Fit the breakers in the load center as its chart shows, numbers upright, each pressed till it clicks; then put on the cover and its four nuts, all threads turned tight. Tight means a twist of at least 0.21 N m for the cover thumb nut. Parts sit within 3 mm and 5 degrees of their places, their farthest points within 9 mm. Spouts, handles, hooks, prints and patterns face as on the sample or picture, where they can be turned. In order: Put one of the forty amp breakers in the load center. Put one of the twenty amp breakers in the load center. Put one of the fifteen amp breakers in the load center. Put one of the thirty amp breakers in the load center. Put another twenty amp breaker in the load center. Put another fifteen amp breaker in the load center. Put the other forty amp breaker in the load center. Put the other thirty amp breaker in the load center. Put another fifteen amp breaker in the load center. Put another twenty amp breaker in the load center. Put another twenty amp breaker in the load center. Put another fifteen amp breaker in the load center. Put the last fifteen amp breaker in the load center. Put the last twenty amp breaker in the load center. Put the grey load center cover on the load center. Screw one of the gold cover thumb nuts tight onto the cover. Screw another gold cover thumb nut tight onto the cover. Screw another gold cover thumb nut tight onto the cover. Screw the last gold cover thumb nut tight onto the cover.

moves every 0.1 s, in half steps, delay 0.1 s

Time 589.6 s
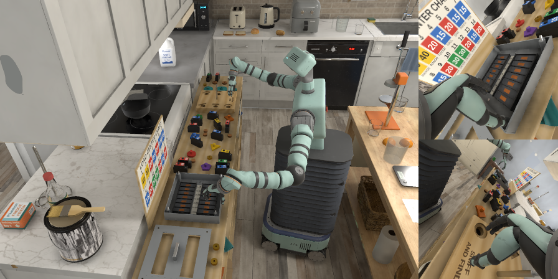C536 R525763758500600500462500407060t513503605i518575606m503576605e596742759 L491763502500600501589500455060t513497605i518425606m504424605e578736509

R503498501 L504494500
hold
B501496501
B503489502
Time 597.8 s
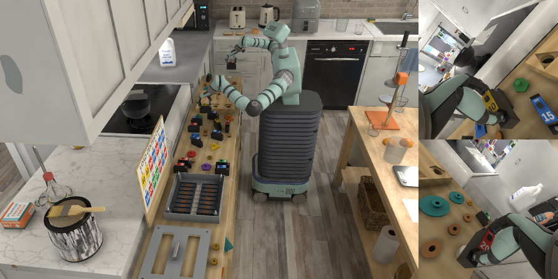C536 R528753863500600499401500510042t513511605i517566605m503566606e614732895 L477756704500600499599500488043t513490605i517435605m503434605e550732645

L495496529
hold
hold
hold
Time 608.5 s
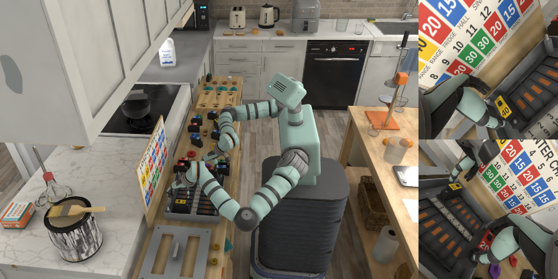C536 R485757547500600504401499512042t513511605i517566605m504566605e513723617 L451764510499600500599501486060t513497604i518425605m504424605e522737452

hold
hold
hold
hold
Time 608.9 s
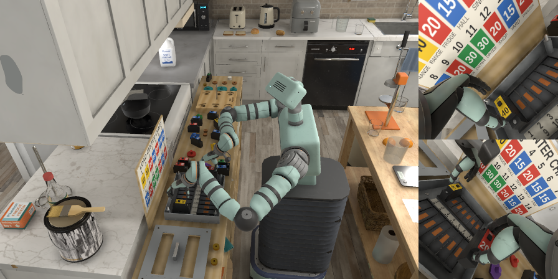C536 R485758547500600503401499511042t513511605i517566605m504566605e513724618 L451764510499600500599501486060t513497604i518425605m504424605e522737452

L504496502
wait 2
R502510503500498500500 L502496503
R502526506497498499500
R502540506
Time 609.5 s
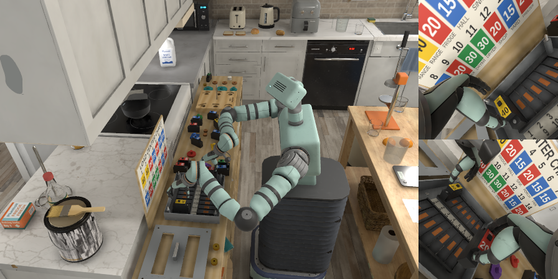C536 R485759547500600503401500511042t513511605i517566605m504566605e513725618 L451764510499600500599501486060t513497604i518425605m504424605e522737452

R502548503t500522496m500492498
R503544501
R503534501
R504520502
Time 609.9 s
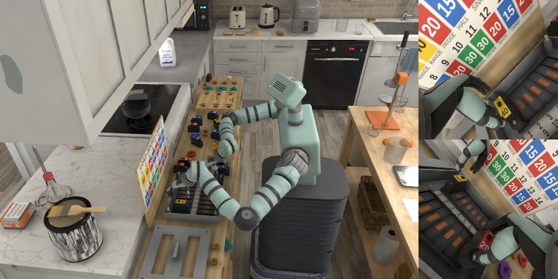C536 R485769548500600502401500511042t513511605i517566605m504566605e514733619 L451764510500600500599500486060t513497604i518425605m504424605e522737452

R504506502
R503500501
hold
hold
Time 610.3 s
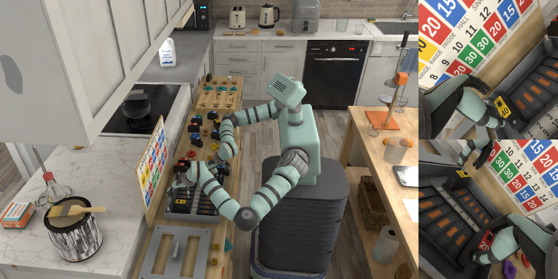C536 R485772548500600502401500511042t513511605i517566605m503566605e515735619 L451764510499600500599501486060t513497604i518425605m504424605e522737452

hold
R504496502
hold
R504498502
R504502502498502501500
R504506502
R503510501
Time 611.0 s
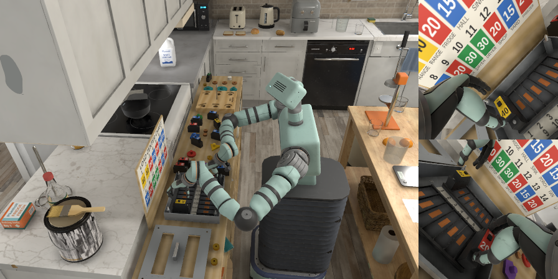C536 R485773548500600501401500511042t513511605i517566605m503566605e515735619 L451764510499600500599501486060t513497604i518425605m504424605e522737452

R503514501
R504522502
R503530505 L501498502
R502534506
